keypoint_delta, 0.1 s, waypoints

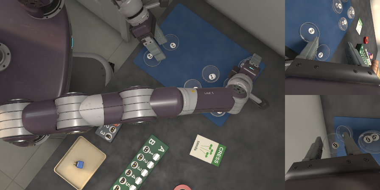R 340 1260 271, 43 71 56, -37 70 -61, 58. L 59 1257 329, 53 64 -56, -10 -61 -79, 74. Base. Camera 1326, 0 99 14, 100 0 0

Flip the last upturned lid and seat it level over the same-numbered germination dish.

R500500500468510512533489490 L481501497481515498506497506 B501501501
